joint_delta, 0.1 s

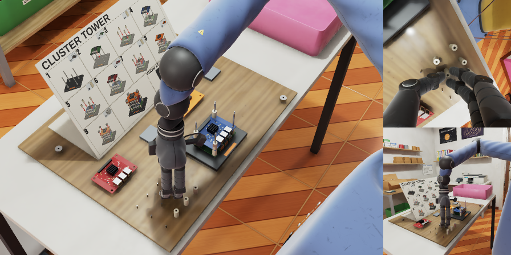R joints 109 12 -106 125 -58 12 45, 483 142 38, -14 16 -98, -92 35 19, 3, tips 0 -15 176, 15 13 178, -15 8 177. Torso joints 553. Camera -79 463 1088, 51 -35 -78, -57 -82 0

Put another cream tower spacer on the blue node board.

R506505506503497508501497t500506498i500495498m500499499
